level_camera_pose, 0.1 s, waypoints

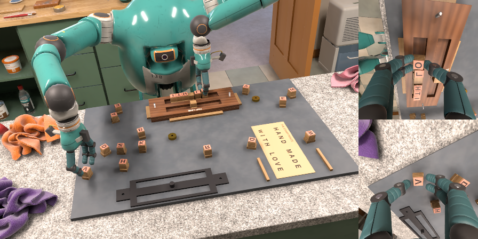R -337 688 736, 0 100 1, 26 -1 96, 31, tips 0 -25 146, 12 23 147, -12 23 147. L 32 686 1097, 0 100 -9, 14 -9 -99, 18, tips 0 18 145, 12 -16 146, -12 -17 146. Base. Camera 1605, -5 60 80, 100 9 0
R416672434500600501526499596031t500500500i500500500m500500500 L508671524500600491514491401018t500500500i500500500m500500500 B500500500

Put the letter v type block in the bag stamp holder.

Rt500501500 L507672524499600496514496401003t500492497i500506498m500506498 B500500499
